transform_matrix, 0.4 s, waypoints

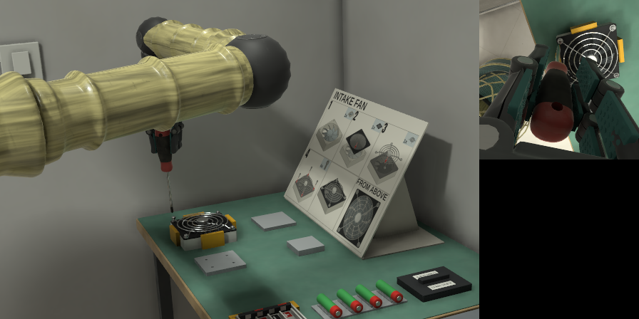R 700 261 213, 0 0 -100, 66 -75 0, 31. Base. Camera -109 -1119 631, 57 78 -28, 80 -60 -6
matrix: 0.750 0.661 0.000 0.700 0.661 -0.750 0.004 0.261 0.003 -0.003 -1.000 0.213; gripper: 0.031
base: 0.000 0.000 0.000

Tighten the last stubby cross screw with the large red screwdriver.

matrix: 0.845 0.534 0.001 0.703 0.534 -0.845 0.005 0.260 0.004 -0.004 -1.000 0.210; gripper: 0.000
